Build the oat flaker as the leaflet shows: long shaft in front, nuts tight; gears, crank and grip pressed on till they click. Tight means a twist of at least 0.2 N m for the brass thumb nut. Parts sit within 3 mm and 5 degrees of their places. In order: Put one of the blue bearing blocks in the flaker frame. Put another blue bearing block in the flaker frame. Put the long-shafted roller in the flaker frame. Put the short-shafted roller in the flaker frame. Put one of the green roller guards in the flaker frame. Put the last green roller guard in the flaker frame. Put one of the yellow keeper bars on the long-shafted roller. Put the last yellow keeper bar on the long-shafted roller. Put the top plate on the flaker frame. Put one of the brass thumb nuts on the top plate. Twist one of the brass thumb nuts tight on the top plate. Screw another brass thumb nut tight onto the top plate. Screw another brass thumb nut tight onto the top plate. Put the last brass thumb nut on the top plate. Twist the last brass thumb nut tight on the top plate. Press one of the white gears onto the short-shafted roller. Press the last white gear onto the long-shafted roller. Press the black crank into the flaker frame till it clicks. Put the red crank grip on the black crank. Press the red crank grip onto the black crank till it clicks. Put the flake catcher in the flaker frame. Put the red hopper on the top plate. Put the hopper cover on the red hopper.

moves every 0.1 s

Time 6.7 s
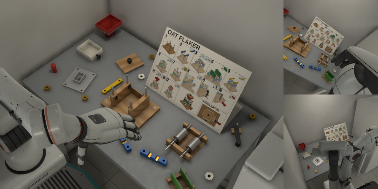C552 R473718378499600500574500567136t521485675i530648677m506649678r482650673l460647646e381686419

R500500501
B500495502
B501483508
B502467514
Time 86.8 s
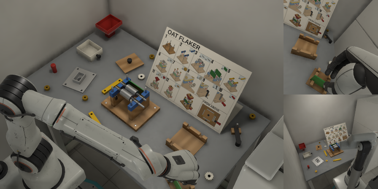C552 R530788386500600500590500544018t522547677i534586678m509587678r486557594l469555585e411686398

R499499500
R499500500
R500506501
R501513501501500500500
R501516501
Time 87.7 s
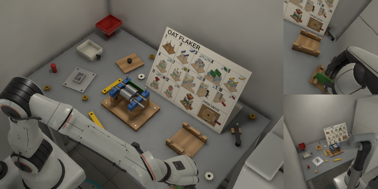C552 R531797386499600501590500544018t522547677i534586678m509587678r486557594l469555585e416687396

hold
R500499500
Rt500503500i500498500m500498500
Rt500506500i500495500m500496500
Rm500496500
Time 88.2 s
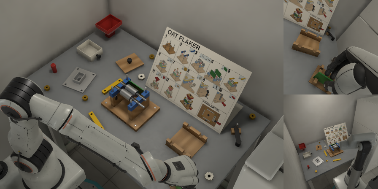C552 R531798386500600501590500544011t522551677i534582678m509584678r486557594l469555585e416687396

Rt500505500i500495500m500496500
Rt500505500i500495500m500496500
Rt500505500i500495500m500496500
Rt500505500i499495500m500495500
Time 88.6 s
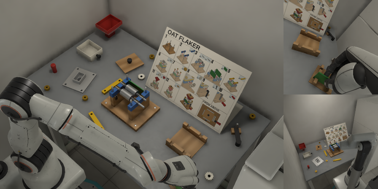C552 R531797386500600501590500544002t522555677i534578678m509579678r486557594l469555585e416687396

Rt500500499i499500499m500495500
Rt500504498i499497499m500499499
Rt501512496i499495498m499498498r500501497l501501498
Rt501520494i498491497m499496497r500500496l501501496
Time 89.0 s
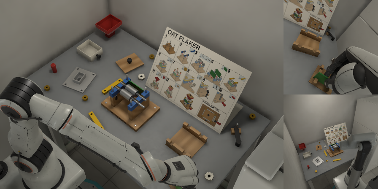C552 R531798386500600501590500544000t522556677i534577678m509578677r486557593l470555584e416687396

Rt502521493i498490496m499492496r500500496
Rr500500496l501501496
Rr500500496l501501496
Rr500500496
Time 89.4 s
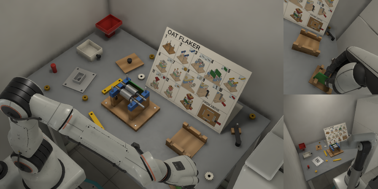C552 R531798386500600501590500544000t521557677i534577678m508578677r486557587l470557578e416687396

Rr500501496l500501497
Rr500501496l500501497
hold
Rr499501496l500501497
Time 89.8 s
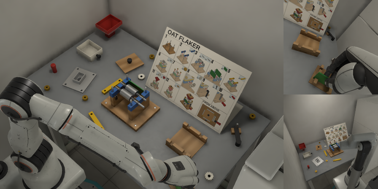C552 R531798386500600501590500544000t521557677i534577678m508578677r486558583l470558575e416687396

R499498501
R499490501
R500480501t502519493r500502499l500501499
R501469506500499500500
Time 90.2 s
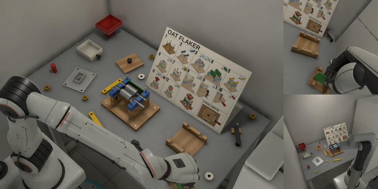C552 R531793386500600501590500544000t521557677i534577678m508578677r486559580l469559573e414687397

R502463513501498501500
R504458519501497501500r499502499
R506456524501496501500
R504455529501496501500
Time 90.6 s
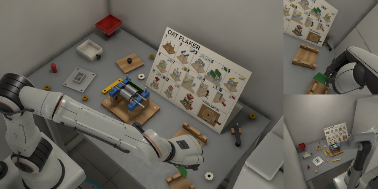C552 R533773396499600502587500549000t521557677i534577678m508578677r485561579l469560572e410686399

R500458533502495501500
R493467537502495501500
R487474542502495501500
R480485545502496501500
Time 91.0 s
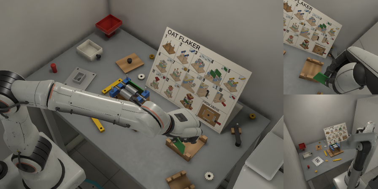C552 R529760412497600504584500555000t521557677i534577678m508578677r485561579l469560572e405685401

R476493545502496501500
R474498545502496501500
R474499544502496501500
R473500544502496501500
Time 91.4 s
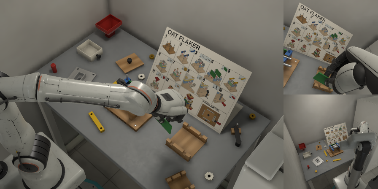C552 R518759432496600505581500559000t521557677i534577678m508578677r485561579l469560572e395685402

R473500545502496501500
R473500545503496502500
R474500544503496502500
R474500545502496501500
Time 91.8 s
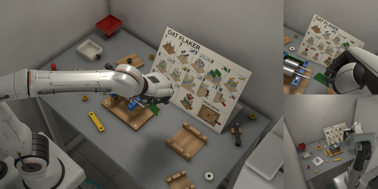C552 R506759452494600507577500564000t521557677i534577678m508578677r485561579l469560572e387686400

R473500544502496501500
R470501541503496501500
R465504537503495501500
R459508528502495501500
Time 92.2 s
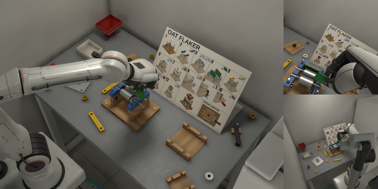C552 R494760467493599508573500568000t521557677i534577678m508578677r485561579l469560572e383687395

R456512518502496502500
R465515510502497501500
R479516505502498501500
R491511501
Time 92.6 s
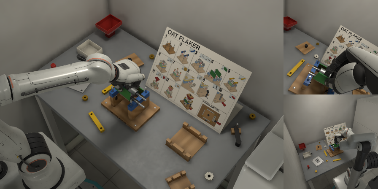C552 R478767473491599510570499571000t521557677i534577678m508578677r485561579l469560572e375689389

R498504500
hold
hold
hold
hold
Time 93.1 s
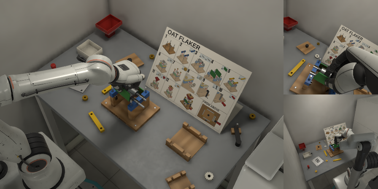C552 R478767473491599510570499571000t521557677i534577678m508578677r485561579l469560572e375689389

R500500499
R501500498
hold
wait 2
R500500500
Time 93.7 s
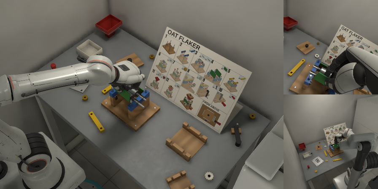C552 R478767473490599510570499571000t521557677i534577678m508578677r485561579l469560572e375689389

R500502501
R499505501501500499500
R500506500t501518494m500491496
R500505499
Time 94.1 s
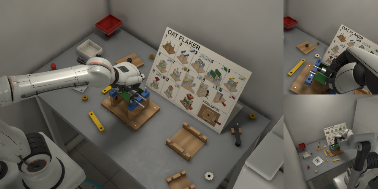C552 R478769473491599511570498571000t521557677i534577678m509578677r485561579l469560572e375690389

R501504499499500499500
R501503499498500498500
R499503500497500497500
R497503502496500496500
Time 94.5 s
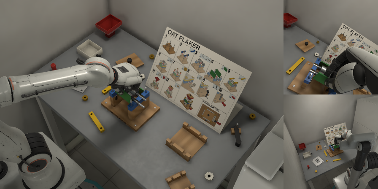C552 R478771473495600507570498572000t521557677i534577678m509578678r485561579l469560572e375690388

R496503503495500495500
R497503503495500495500
R497503503497500496500
R498504502
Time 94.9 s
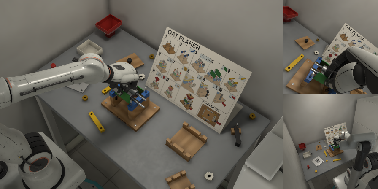C552 R477773474501600502570498572000t521557677i534577678m509578678r485561579l469560572e375690385

R499505501500499499500
R500505500
R500505500500500500500
R500506500
